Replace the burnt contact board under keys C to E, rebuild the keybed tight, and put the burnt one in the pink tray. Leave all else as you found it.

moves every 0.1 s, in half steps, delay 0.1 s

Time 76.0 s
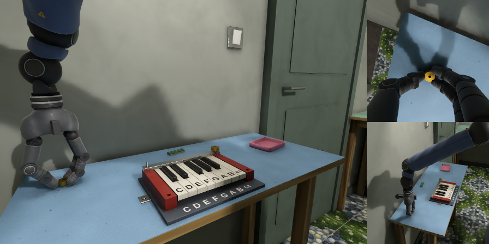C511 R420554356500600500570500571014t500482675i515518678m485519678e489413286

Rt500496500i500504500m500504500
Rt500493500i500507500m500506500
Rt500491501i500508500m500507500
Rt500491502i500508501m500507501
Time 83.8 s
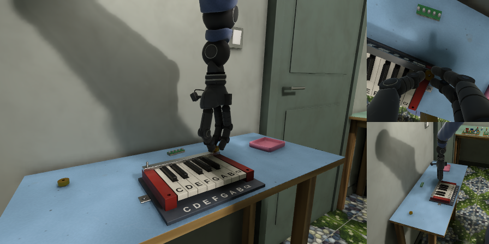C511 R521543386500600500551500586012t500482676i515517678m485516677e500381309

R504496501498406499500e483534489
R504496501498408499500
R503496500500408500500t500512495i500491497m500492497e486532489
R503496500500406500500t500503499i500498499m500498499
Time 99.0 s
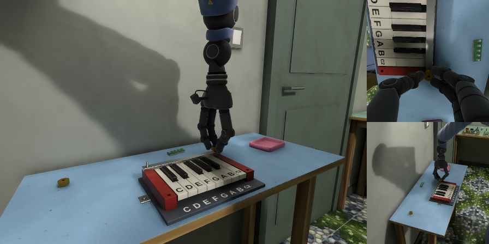C511 R522543387500600500437500578015t500480676i515517678m485518678e495392302

R503496500500492500500t500496500i500504500m500504500
Rt500495500i500506500m500505500
hold
Rt500498500
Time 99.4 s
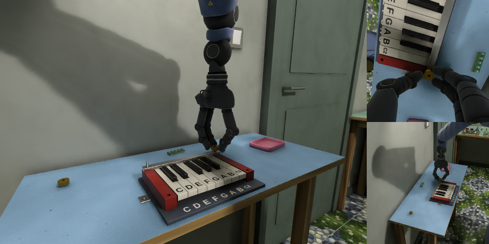C511 R522543387500600500435500576024t500476676i515522678m485522678e495392302

R501496498500522500500
R501496498502560501500
R501496498502584501500e510476519
R501496498500592500500
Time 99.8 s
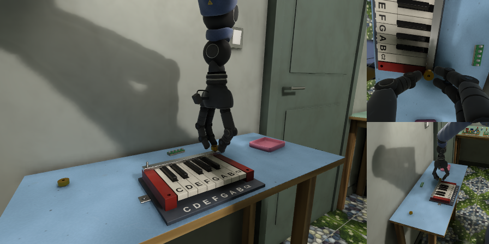C511 R521543387500600501468499595027t500475676i515524678m485524678e497389304

R501496498499594502500
R501496498502594501500e512476523
R501494498502592501500
R501494498502592501500
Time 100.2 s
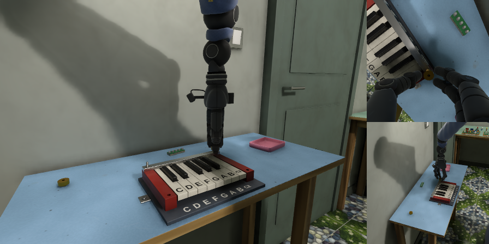C511 R521543386500600500530500595027t500475676i515524678m485524678e500382308

R502496501502592501500e514480524
R500496500502594501500
R503496500500596500500e515476525
R501496498500596500500
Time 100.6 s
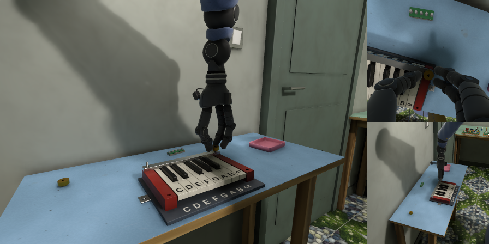C511 R521543387500600500586500551027t500475676i515524678m485524678e504376313

R503496500502596501500e516480528
R503496500502598501500
R503496500502596501500e518482532
R503496500500596500500
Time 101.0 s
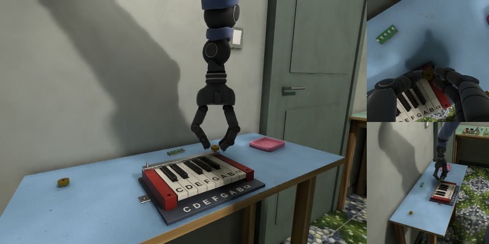C511 R521542387499600500596501471027t500475676i515524678m485524678e508370318

R503496500500598500500e519484531
R503498500502598501500
R503498500502596501500e519482531
R503496500500596500500
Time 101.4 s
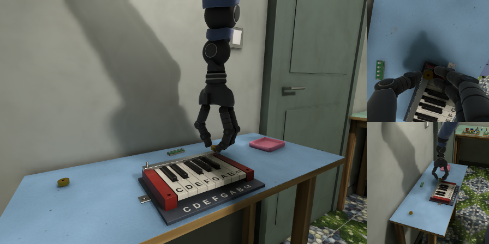C511 R521542387499600500550501413027t500475676i515524678m485524678e513365324

R503496500500596500500e521484535
R504496498502598501500
R504496498502598501500e523486535
R504496498500596500500
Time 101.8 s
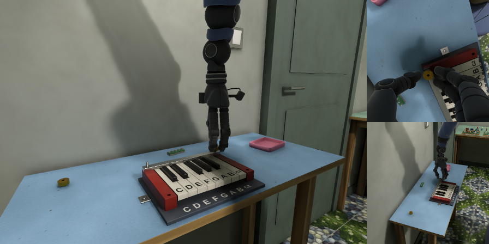C511 R521542387499600501478500403027t500475676i515524678m485524678e519360331

R504496498500598500500e522488536
R504498498500598500500
R504500498500598500500e522492539
R503500497502598501500
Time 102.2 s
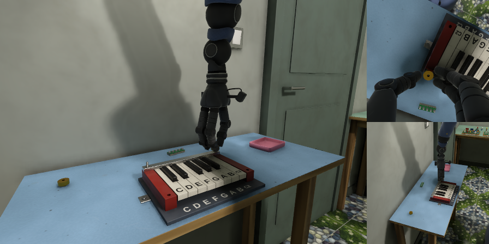C511 R521542387500600500417500444027t500475676i515524678m485524678e524356338

R503498497502598501500e522494539
R503498497500598500500t500505500i500495500m500496500
R503500497500598500500e524496540
R501500498502582501500m500496500
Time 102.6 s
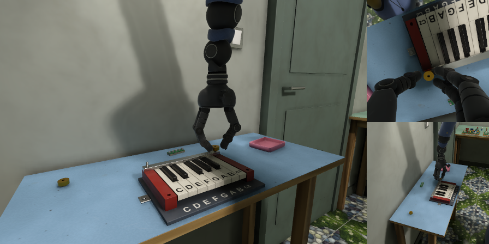C511 R521543387500600500400500507023t500477676i515522678m485522678e530353345

R501498498502542501500t500505500i500495500m500496500
Rt500500501i500495500m500496500
Rm500496500
R501496498500500500500t500499499i500499500m500501500
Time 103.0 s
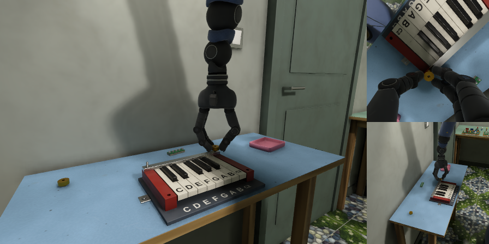C511 R521543387499600500406499534016t500479677i515517678m485519678e532353347

Rt500507497i500498499m500497499
Rt500514495i500494497m500493497
R503496500500484500500t500518493i500490496m500488496
R503496500500446500500i500490496e482514490
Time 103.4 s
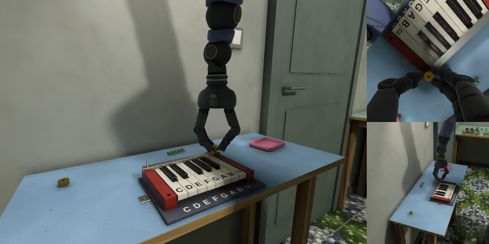C511 R521543387499600500406499533014t500481676i515516677m485518678e531353346

R502496501500414500500t500515494
R500496500500404500500m500489496e469520478
R500496500500404500500
R500496500498402499500e471522476
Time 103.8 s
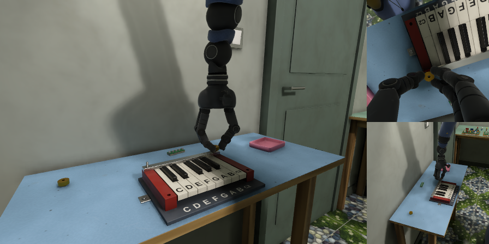C511 R522543387499600501407500463012t500481676i515515677m485517678e525356340

R500496500498400499500
R500496500500402500500
R498496499500402500500e471524476
R500496497498402499500
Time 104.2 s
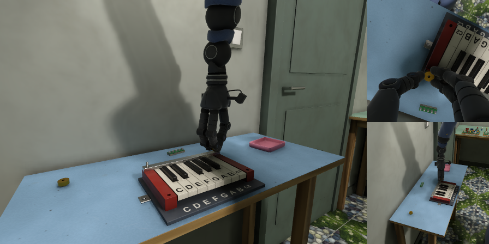C511 R521543388500600501458501409012t500481676i515515677m485517678e519360333

R500496497498402499500
R500496497500404500500e474526479
R499496494499402502500
R499496494497402500500
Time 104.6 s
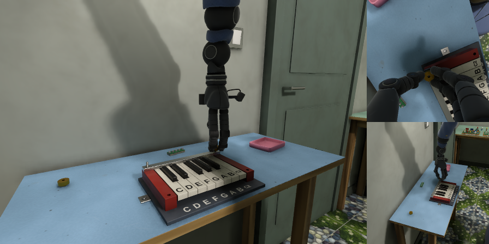C511 R521543388500600501522501402012t500481676i515515677m485517677e514364326

R501496496498400499500e475530477
R499496494500402500500
R502496494500402500500
R502496494498402499500e475530483
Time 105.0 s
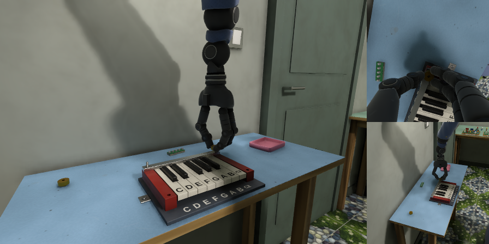C511 R521543388500600501583501444012t500481676i515515677m485517677e508370319

R502496494498402499500
R504496495498402499500
R505496494498402499500e480532484
R505496494498402499500e483530489
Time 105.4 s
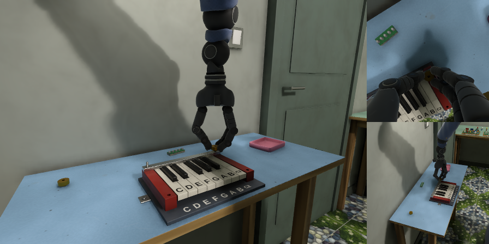C511 R521543387500600501599500516012t500481676i515515677m485517677e504375314

R505496494497404500500e481532485
R507496495498402499500e480536484
R505496497500402500500e481534485
R505496497500404500500
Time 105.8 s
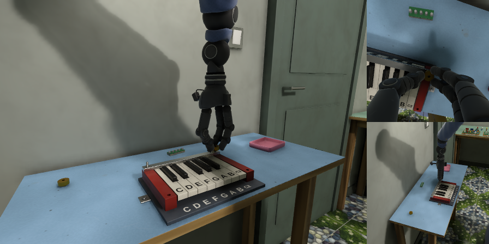C511 R521543387500600501554500584012t500482676i515515677m485517678e500381309

R507496498498406499500e483534489
R506496499498408499500
R506496499498408499500
R506496499500406500500t500508497i500495498m500494498e485532490
